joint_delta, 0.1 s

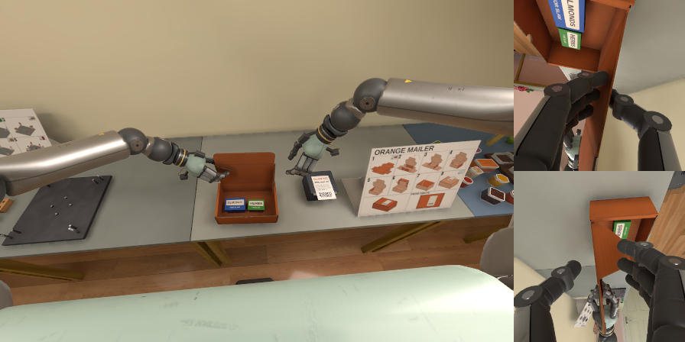R joints 98 53 -110 106 -51 16 -32, 528 -167 232, 3 47 -88, -100 4 -1, 42, tips 0 -31 145, 23 29 146, 0 29 146, -23 40 146. L joints 75 49 -99 92 -35 26 -37, 546 91 176, 0 -77 -64, 100 6 -7, 2, tips 0 14 144, 23 2 145, 0 -6 146, -23 -12 143. Torso joints 925. Base. Head -5 54. Camera 129 -5 761, 58 -5 -81, -8 -100 0

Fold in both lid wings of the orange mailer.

R550495525512451534534500t500500499i500500500m500500500r500497500 L498499499499502498498498t500481491i500520487m500505498r500508496 T502 B500500500
